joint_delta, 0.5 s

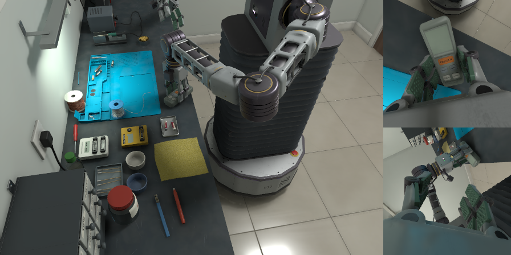R joints 47 69 -49 124 -46 49 -109, 444 -80 985, -2 94 -33, -66 -26 -70, 72. L joints 78 50 -89 117 -99 86 -72, 463 145 792, -2 -1 -100, -64 76 1, 49. Torso joints 231. Camera 565 1044 1573, -12 -66 -74, -98 18 0

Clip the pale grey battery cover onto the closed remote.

R500503501505501498501500 L515524516522517517496490
